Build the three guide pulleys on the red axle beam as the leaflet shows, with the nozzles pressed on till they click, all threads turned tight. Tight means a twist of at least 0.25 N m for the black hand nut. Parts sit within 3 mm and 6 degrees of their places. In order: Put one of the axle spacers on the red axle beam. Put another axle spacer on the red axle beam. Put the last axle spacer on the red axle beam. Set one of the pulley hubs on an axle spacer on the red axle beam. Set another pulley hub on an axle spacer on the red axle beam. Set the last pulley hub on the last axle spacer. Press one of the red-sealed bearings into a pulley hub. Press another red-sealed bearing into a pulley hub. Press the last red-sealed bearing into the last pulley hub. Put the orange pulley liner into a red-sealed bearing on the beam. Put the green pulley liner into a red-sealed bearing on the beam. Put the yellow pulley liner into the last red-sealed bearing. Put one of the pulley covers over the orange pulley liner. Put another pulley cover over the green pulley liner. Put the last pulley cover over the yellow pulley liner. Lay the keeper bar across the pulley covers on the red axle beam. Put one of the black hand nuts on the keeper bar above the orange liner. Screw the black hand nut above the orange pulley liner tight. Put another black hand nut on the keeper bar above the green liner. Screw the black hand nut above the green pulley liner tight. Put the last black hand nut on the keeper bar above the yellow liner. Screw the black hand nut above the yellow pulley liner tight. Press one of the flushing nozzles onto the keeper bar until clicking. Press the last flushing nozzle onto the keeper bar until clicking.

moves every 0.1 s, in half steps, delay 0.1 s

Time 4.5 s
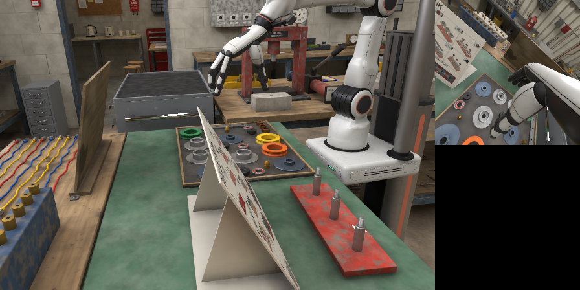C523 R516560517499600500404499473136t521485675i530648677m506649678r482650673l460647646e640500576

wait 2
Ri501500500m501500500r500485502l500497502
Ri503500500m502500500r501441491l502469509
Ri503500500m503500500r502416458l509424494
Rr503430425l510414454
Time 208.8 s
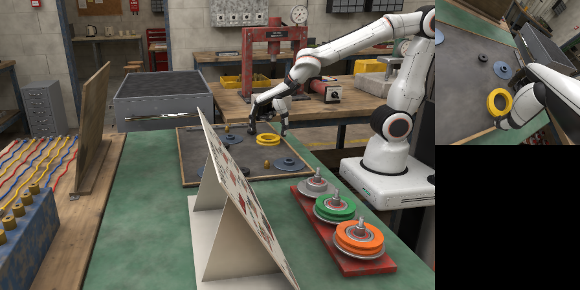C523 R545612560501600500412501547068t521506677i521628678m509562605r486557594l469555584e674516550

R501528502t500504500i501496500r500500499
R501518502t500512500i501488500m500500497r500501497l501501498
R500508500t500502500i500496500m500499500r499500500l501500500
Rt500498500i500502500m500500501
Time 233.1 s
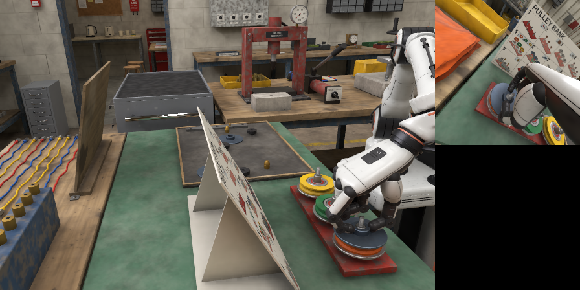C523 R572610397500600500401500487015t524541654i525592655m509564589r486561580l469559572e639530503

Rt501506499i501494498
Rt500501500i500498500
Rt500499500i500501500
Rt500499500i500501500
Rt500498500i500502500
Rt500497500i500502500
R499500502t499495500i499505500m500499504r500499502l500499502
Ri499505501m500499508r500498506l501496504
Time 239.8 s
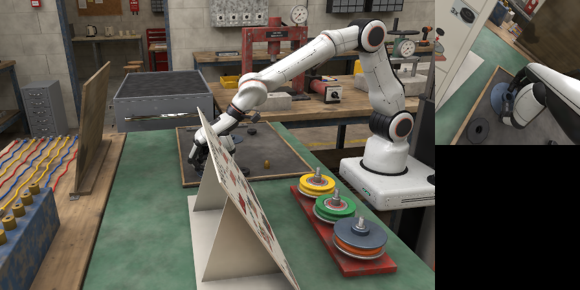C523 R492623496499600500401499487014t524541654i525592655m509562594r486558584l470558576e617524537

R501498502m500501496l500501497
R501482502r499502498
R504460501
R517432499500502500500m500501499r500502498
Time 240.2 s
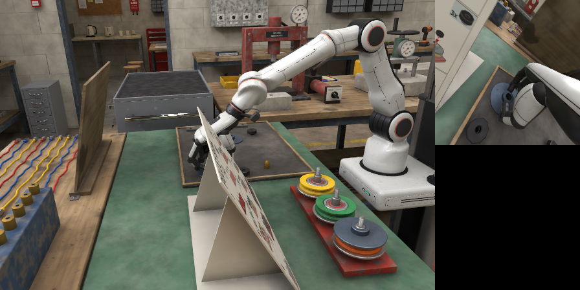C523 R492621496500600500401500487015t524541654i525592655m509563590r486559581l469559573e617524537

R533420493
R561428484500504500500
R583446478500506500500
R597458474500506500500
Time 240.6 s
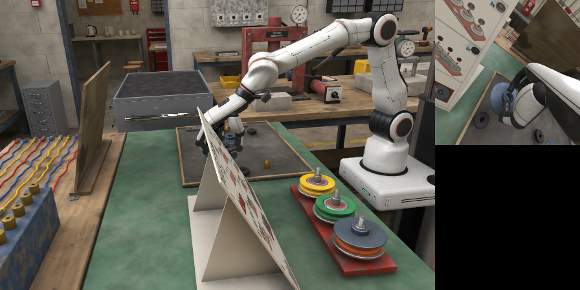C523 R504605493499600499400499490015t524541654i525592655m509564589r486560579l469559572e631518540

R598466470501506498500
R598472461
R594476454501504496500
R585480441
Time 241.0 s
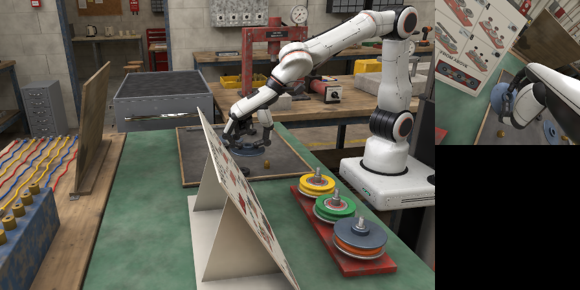C523 R522600486498600499400498493015t524541654i525592655m509564589r486560579l469559572e643515543

R578482429
R569486420501500498500
R564488414
R563490412501496498500
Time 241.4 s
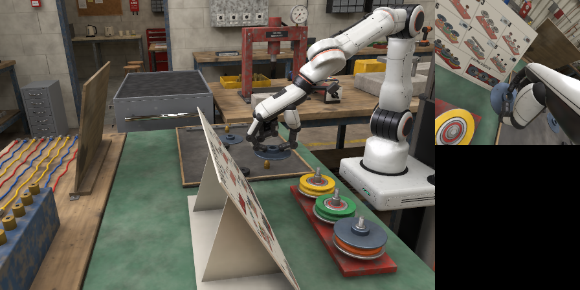C523 R538596470498600500400498495015t524541654i524592655m509564589r486560579l469559572e649515544

R563490412
R561490416499496498500
R558488419499494498500
R554490428
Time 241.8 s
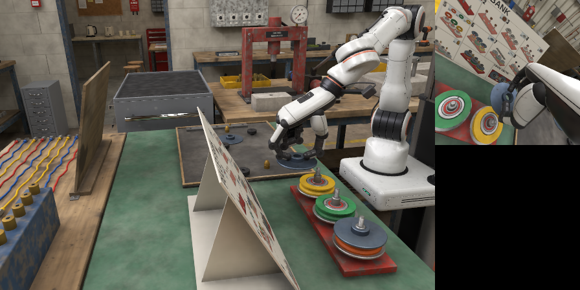C523 R551594450499600500400499492015t524541654i525592655m509564589r486560579l469559572e648515540

R547494436499496498500
R541494445499496498500
R536496452499496498500
R533500457
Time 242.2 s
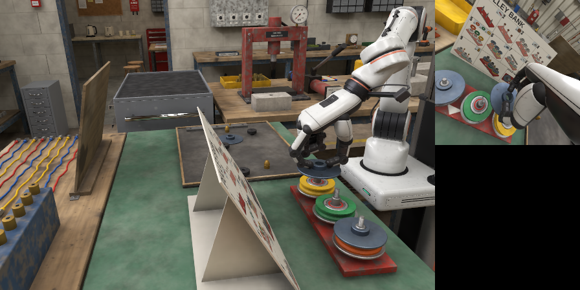C523 R561593437499600501401500490015t524541654i525592655m509564589r486560579l469559572e646516534

R527502464498498499500
R523504471498496499500
R517506478
R513510483
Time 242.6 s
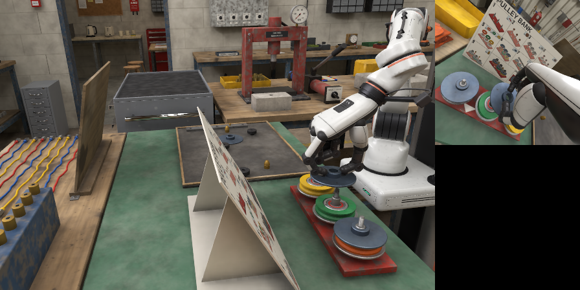C523 R567595428500600500401500488015t524541654i525592655m509564589r486560579l469559572e646517529

R511510491
R507508496
R505508497
R502506499
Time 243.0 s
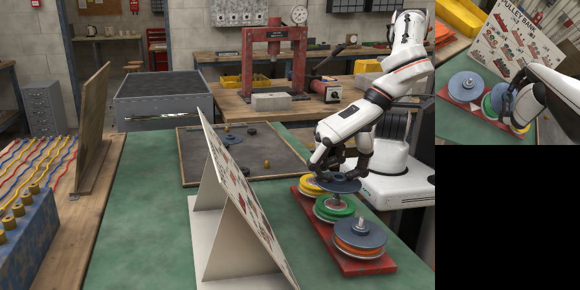C523 R569597426500600500401500487015t524541654i525592655m509564589r486560579l469559572e646518528

R501504502
R499502502
hold
hold
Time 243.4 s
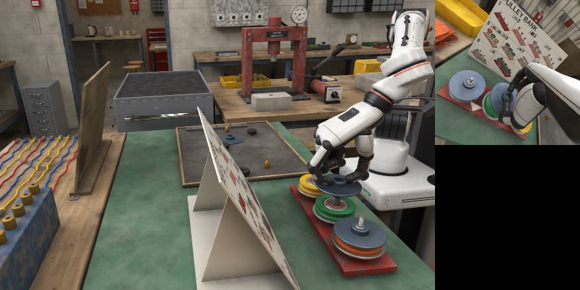C523 R569598426500600500401500487015t524541654i525592655m509564589r486560579l469559572e645518527

R501496502
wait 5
R501514504
R501530504
R501534504
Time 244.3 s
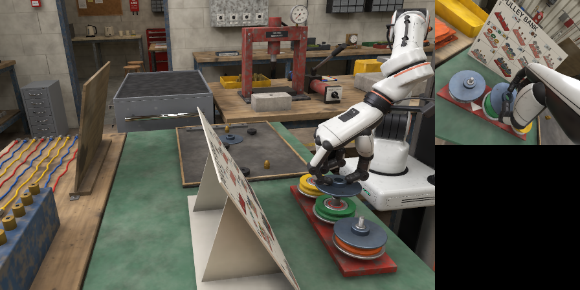C523 R569599426500600500401500487015t524541654i525592655m509564589r486560579l469559572e645518527

R501528502
R499520502
R501514502
R501506502
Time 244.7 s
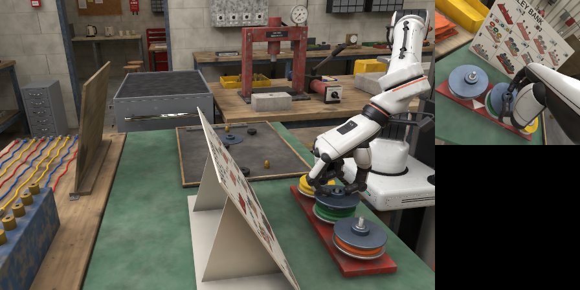C523 R569606426500600500401500487015t524541654i525592655m509564589r486560579l469559572e645518526

hold
hold
hold
R499504502
R499512502
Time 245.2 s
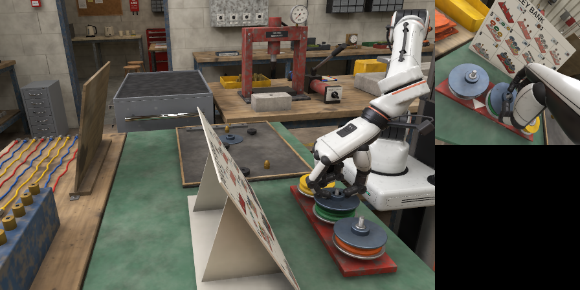C523 R569608426500600500401500487015t524541654i525592655m509564589r486560579l469559572e645518526

R501514502
R501510502
hold
hold
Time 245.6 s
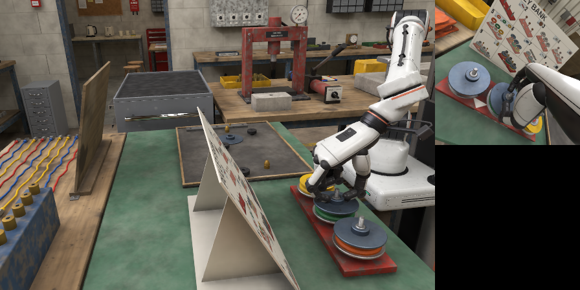C523 R569610426500600500401500487015t524541654i525592655m509564589r486560579l469559572e644518525

Rt500506498i501493497
Rt500502499i500498499
Rt500499500i500501500
Rt500499500
Rt500498500i500502500
Rt500498500i500502500
Rt499496501i499504500
Rt499497500i499504500
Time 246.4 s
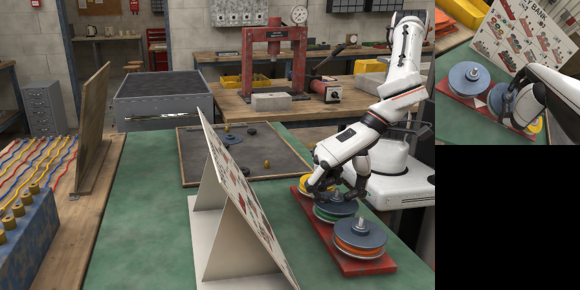C523 R569610426500600500401500487020t524538654i524595655m509564589r486560579l469559572e644518525

hold
Ri500502500
hold
Rr501500500l499500500
R499494502
R499474502
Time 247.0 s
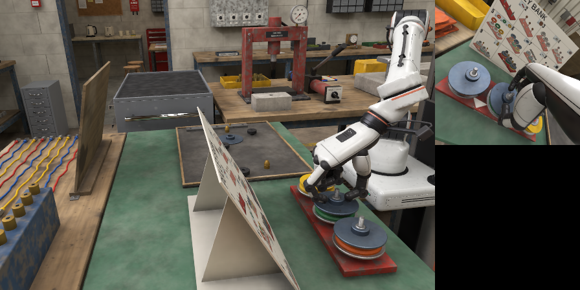C523 R569610426500600500401500487024t523535654i524599655m509564589r486560579l469559572e644518525

R499448504t500498500m500499504r499499502l501500502
R495428517i499500501m500498509r500496505l502497507
R487424538m500497511r499498508l501498504
R473446567i500501501m500500509l501498507
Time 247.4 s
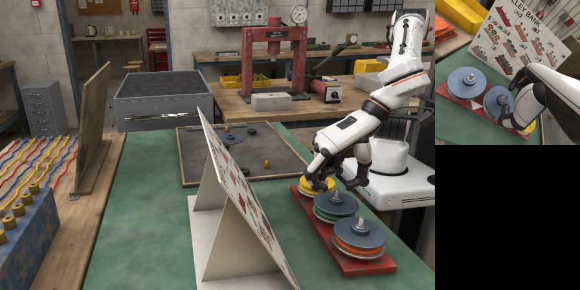C523 R568601427500600500401500487025t523534654i524599655m509562593r486559582l469558575e645518528

R462476591m500501507r500500503l501499506
R458498603r500500503
R461504601m500500503r500500503
R460508603r500500503l500500502
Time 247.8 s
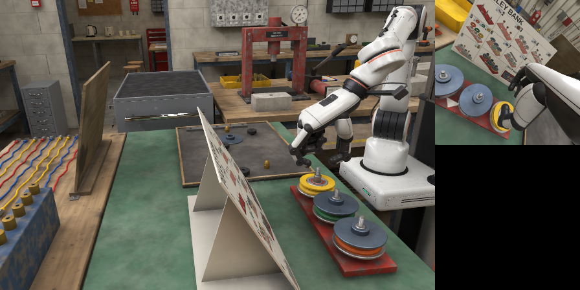C523 R561594445500600499401500487026t523533654i524600656m509562604r486557589l470555583e650515540

R459510601r500500503
R459510601r500500503
R460510603
R460510603
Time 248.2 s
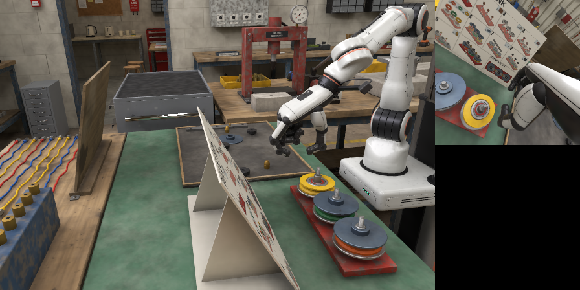C523 R552597467500600499401500487026t523533654i524600656m509562605r486557593l469555585e655514549

R459510601
R459512601
R461512601
R461510601502502501500
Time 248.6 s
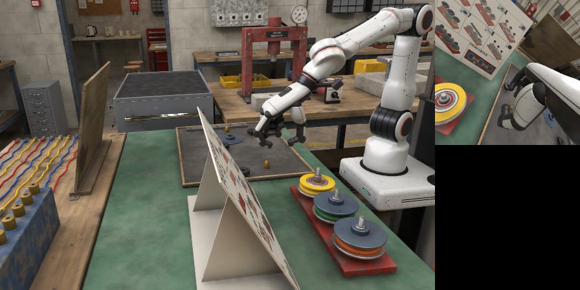C523 R543599489500600499401500487026t523533654i524600656m509562605r486557593l469555585e661514553

R459510599
R459510599502500501500
R459512601
R459510601
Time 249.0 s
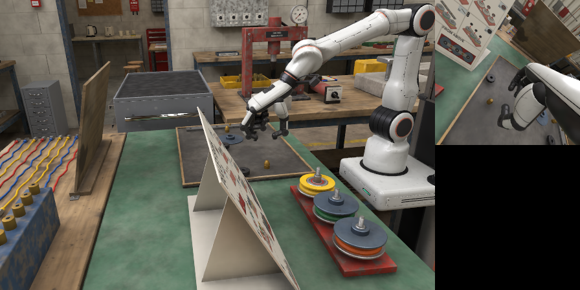C523 R534602511501600499401500487026t523533654i524600656m509562605r486557593l469555585e662514552

R459510601
R459508599
R459508601
R459508601
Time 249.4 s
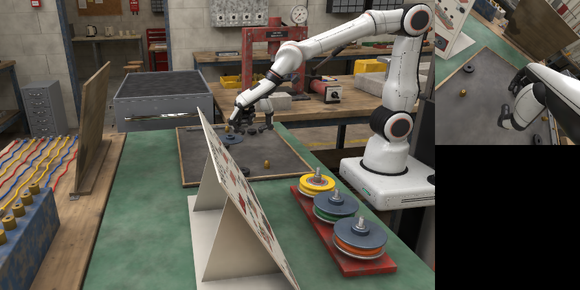C523 R525604533500600499401500487026t523533654i524600656m509562605r486557593l469555585e657514550

R459508599
R462508595500500500500
R465510586
R472512571
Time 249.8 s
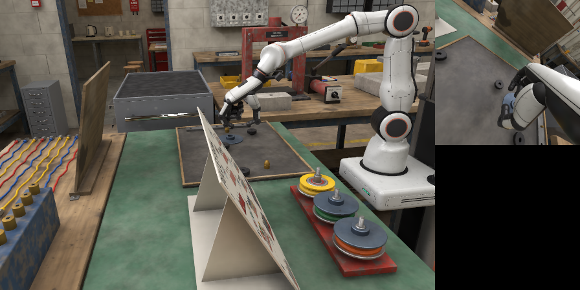C523 R516606555501600499401501487026t523533654i524600656m509562605r486557593l469555585e646515551

R477514558
R484516543
R487518532
R495516519
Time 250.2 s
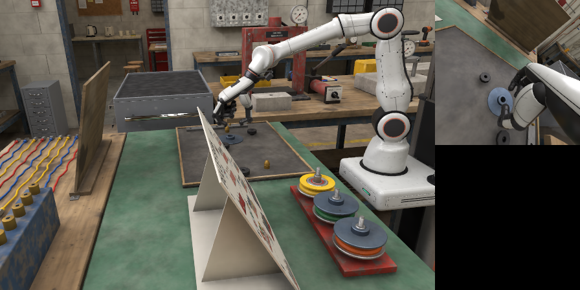C523 R510609568501600499401501487026t523533654i524600656m509562605r486557593l469555585e638516554

R497514510
R499510504
R501508502
hold
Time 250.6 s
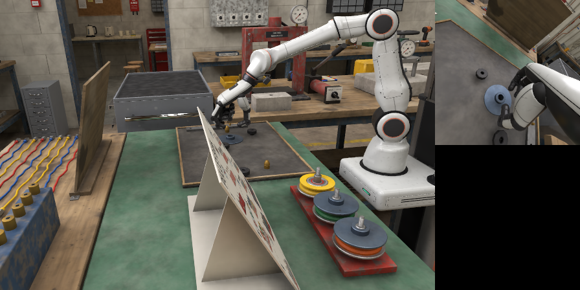C523 R509613571501600500401501487026t523533654i524600656m509562605r486557593l469555585e636517556

R502500501
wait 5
R502498499
hold
R501498498
